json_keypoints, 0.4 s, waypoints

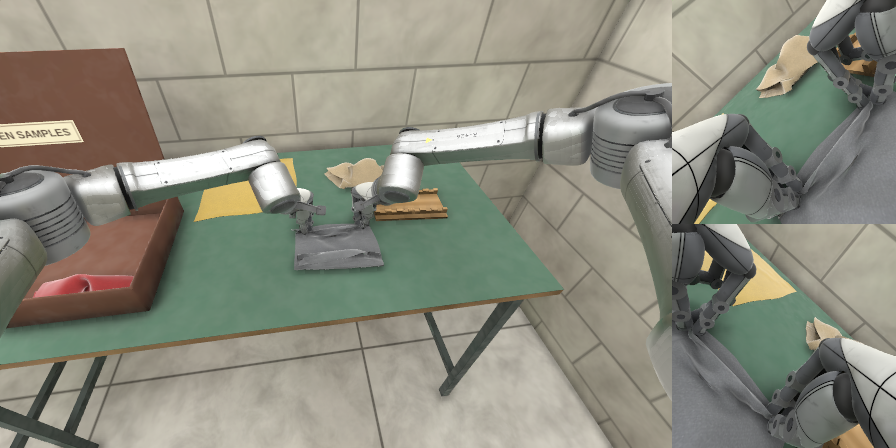R 698 -146 837, 2 0 -100, 96 27 2, 0, tips 17 41 134, 26 55 136, 7 54 136, -11 43 71. L 694 4 837, 2 0 -100, -96 28 -2, 0, tips 17 -43 135, 27 -55 136, 7 -55 136, -11 -43 71. Base. Camera 135 -10 1374, 72 -9 -69, -12 -99 0
{"right": {"points": [695.3, -146.5, 956.7, 688.7, -149.0, 836.5, 707.9, -143.5, 837.0], "thumb": [16.9, 41.0, 134.4], "index": [26.4, 54.6, 135.9], "middle": [7.2, 54.4, 135.8], "ring": [-10.7, 43.2, 71.4]}, "left": {"points": [691.5, 4.0, 957.2, 684.8, 6.9, 837.0, 704.1, 1.3, 837.4], "thumb": [17.1, -42.6, 135.3], "index": [26.6, -55.0, 136.0], "middle": [6.9, -55.0, 136.3], "ring": [-10.7, -43.3, 71.2]}, "base": [0.0, 0.0, 0.000]}

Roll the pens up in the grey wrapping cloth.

{"right": {"points": [694.5, -147.5, 955.5, 687.7, -150.2, 835.3, 706.9, -144.7, 835.7], "thumb": [17.9, 50.2, 132.4], "index": [24.4, 49.4, 133.8], "middle": [6.8, 48.1, 134.0], "ring": [-10.7, 43.2, 70.4]}, "left": {"points": [690.7, 5.7, 954.7, 683.8, 9.0, 834.5, 703.1, 3.4, 834.9], "thumb": [20.6, -73.2, 121.6], "index": [21.1, -39.2, 128.9], "middle": [5.0, -40.1, 127.4], "ring": [-10.7, -43.3, 68.2]}}
